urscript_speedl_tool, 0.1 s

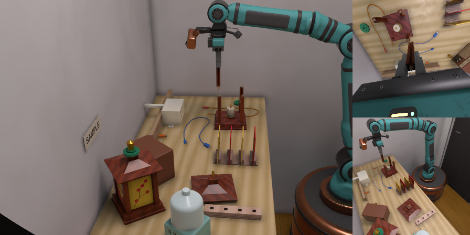R 154 597 1637, 0 100 0, -12 0 -99, 16. Camera 1723, -2 46 89, 100 5 0

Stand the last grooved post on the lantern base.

speedl(in_tool([0.003, -0.196, 0.128, -0.04, 0.01, -0.04]), a=5)
rq_move(255)
